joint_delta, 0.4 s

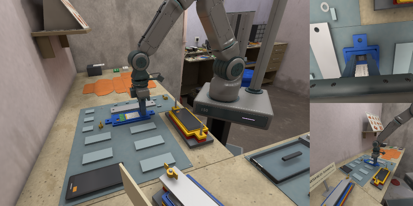R joints 44 26 3 114 -2 40 4, 401 -298 24, 0 0 -100, 69 72 0, 23. Torso joints 419. Base. Camera 879 37 371, -77 -43 -47, -47 88 -4

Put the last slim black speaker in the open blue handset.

R500500500500500500500515 B500500500
